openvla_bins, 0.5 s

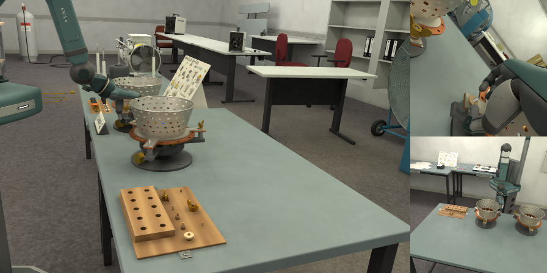R -234 -55 1241, 24 90 36, 84 -38 39, 18, tips 17 24 107, 17 70 107, 6 43 74. Base. Camera 459, 5 -94 -32

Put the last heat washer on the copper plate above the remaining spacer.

121 88 120 128 123 126 46 128 128 128 128 128 128 128 128 128 128 128 128
